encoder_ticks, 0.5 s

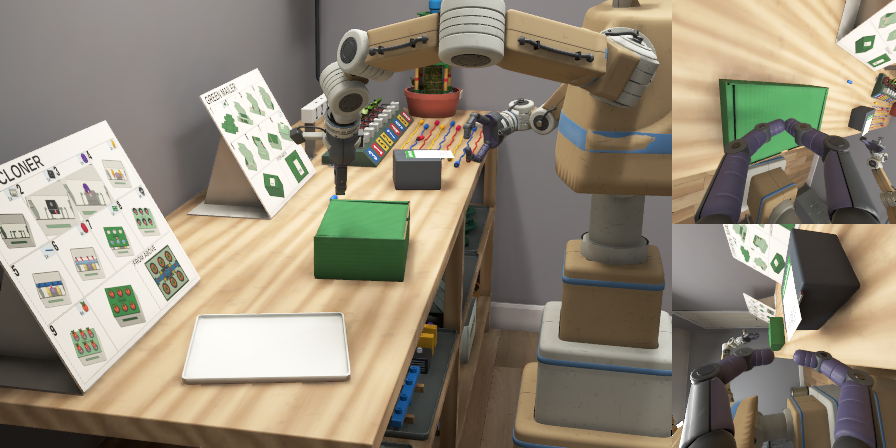R joints 11 72 -57 53 49 80 -89, 350 -476 895, 52 84 -17, -9 -15 -98, 19, tips 0 -18 130, 0 17 131. L joints 116 44 -126 89 -36 31 -105, 492 229 967, 17 -55 -82, 24 -78 58, 0, tips 0 8 145, 0 -5 146. Torso joints 476. Base. Camera 88 1856 1409, 23 -93 -29, -97 -24 0
2173,2867,1395,2654,2607,2956,1041,19,0,-18,130,0,17,131,3366,2554,616,3066,1639,2403,852,0,0,8,145,0,-5,146,476,0,0,2048

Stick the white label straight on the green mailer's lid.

2314,2832,1233,2654,2564,2890,990,12,0,-15,129,0,12,129,3366,2554,616,3067,1638,2403,852,0,0,6,145,0,-2,144,476,0,0,2048
